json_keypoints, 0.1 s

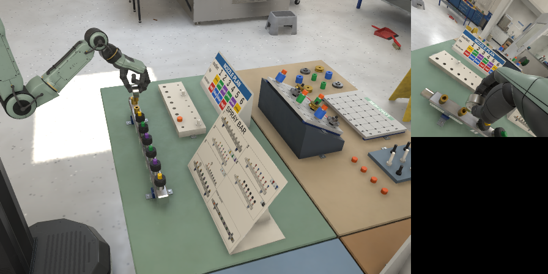R 501 159 194, 0 0 -100, 100 8 0, 18, tips 19 36 148, 31 73 150, 9 73 150, -13 52 68. Base. Camera 455 -1191 977, 20 77 -61, 97 -23 3
{"arm": {"points": [501.0, 158.7, 313.8, 482.1, 157.1, 193.8, 519.7, 160.3, 193.8], "thumb": [19.5, 36.3, 148.4], "index": [30.8, 73.1, 150.0], "middle": [8.6, 73.3, 149.7], "ring": [-13.4, 52.1, 67.6]}, "base": [0.0, 0.0, 0.000]}

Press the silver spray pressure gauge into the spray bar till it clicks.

{"arm": {"points": [501.9, 159.4, 306.7, 489.3, 158.1, 186.8, 512.2, 160.3, 186.6], "thumb": [23.2, 69.8, 135.6], "index": [27.8, 56.7, 143.9], "middle": [7.3, 57.0, 142.4], "ring": [-13.4, 52.2, 67.6]}}
